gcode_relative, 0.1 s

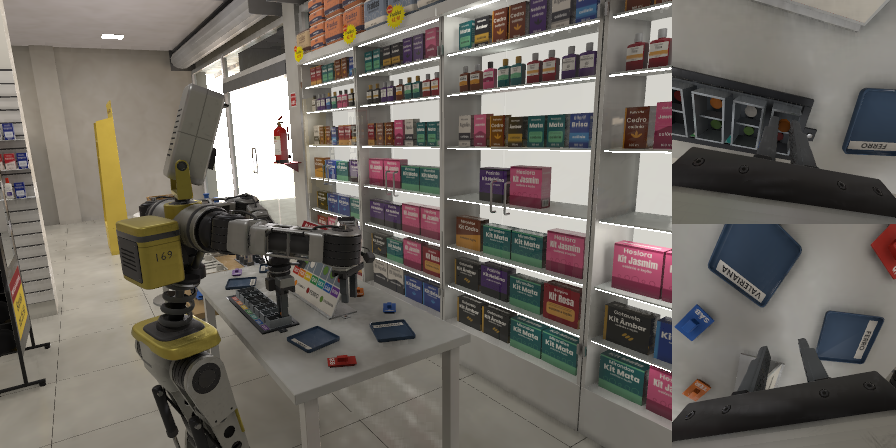R 379 -301 101, 0 0 -100, -97 -25 0, 40. L 266 -120 42, 0 0 -100, -26 -97 0, 16. Base. Camera -534 -1210 589, 68 71 -20, 71 -70 -5

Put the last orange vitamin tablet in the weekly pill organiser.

T2 G91 G1 X0.1 Y0.5 Z0.6 A0.0 B0.0 C0.0 S50.1
